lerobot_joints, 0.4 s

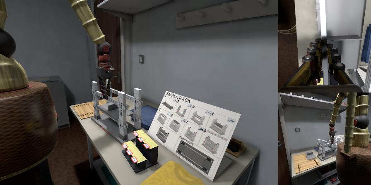R joints 6 4 47 101 0 28 -102, 481 -44 242, 0 0 -100, 99 11 0, 10. Torso joints 424. Base. Camera 162 -830 514, 56 78 -29, 81 -58 1
{"j1.pos": 5.7, "j2.pos": 4.4, "j3.pos": 46.5, "j4.pos": 101.0, "j5.pos": 0.1, "j6.pos": 27.7, "j7.pos": -102.3, "grip.pos": 7, "t1.pos": 423.9, "forward.pos": 0.0, "left.pos": 0.0, "turn_left.pos": 0.0}

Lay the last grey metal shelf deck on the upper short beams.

{"j1.pos": 5.6, "j2.pos": 4.5, "j3.pos": 46.7, "j4.pos": 101.2, "j5.pos": 0.0, "j6.pos": 27.2, "j7.pos": -102.2, "grip.pos": 19, "t1.pos": 423.8, "forward.pos": 0.0, "left.pos": 0.0, "turn_left.pos": 0.0}
